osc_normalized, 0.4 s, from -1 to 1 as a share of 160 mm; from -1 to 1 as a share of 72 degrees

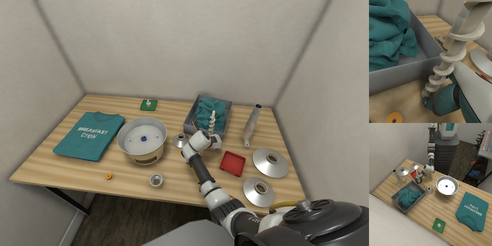R 504 -365 35, 34 -1 -94, 0 -100 1, 17, tips 14 31 124, 23 64 125, 6 64 124, -10 43 56, -22 42 51. Base. Head -23 46. Camera 66 -35 750, 64 -27 -72, -39 -92 0

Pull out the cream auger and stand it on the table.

[-0.003, 0.001, -0.098, 0.005, -0.006, 0.001, 0.93, -0.010, -0.097, 0.030, 0.009, 0.055, 0.014, 0.001, 0.046, 0.018, 0.000, 0.000, 0.000, 0.000, 0.000, 0.000, 0.000, 0.000, 0.000, 0.000, 0.000]
